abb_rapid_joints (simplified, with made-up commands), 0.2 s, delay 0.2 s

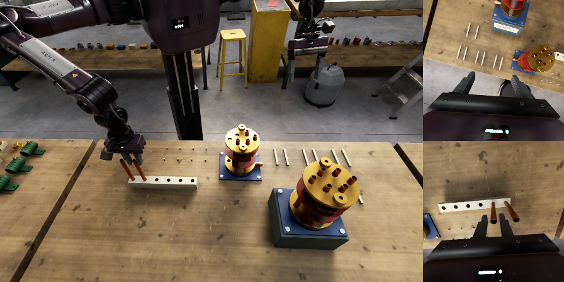R joints 102 73 -125 112 -67 -6 -24, 386 -358 164, -1 -1 -100, -50 -87 1, 26. L joints 123 73 -116 123 -70 -1 -60, 478 269 349, 37 -13 -92, -34 -94 0, 82. Torso joints 916. Base. Camera 898 -288 736, -61 28 -75, 46 89 -4
T_ROB_R: MoveAbsJ [101.5,73.3,-125.3,111.5,-66.5,-5.8,-24.1], v10, fine, tool0;
T_ROB_R: g_MoveTo 26.3;
T_ROB_L: MoveAbsJ [123.0,72.5,-115.7,123.1,-69.7,-0.6,-59.8], v10, fine, tool0;
T_ROB_L: g_MoveTo 82.4;
Set_torso [916.2];
Set_base [0.0,0.0,0.0];

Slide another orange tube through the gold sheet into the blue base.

T_ROB_R: MoveAbsJ [101.8,73.4,-125.1,111.8,-67.0,-5.7,-23.9], v10, fine, tool0;
T_ROB_R: g_MoveTo 0.0;
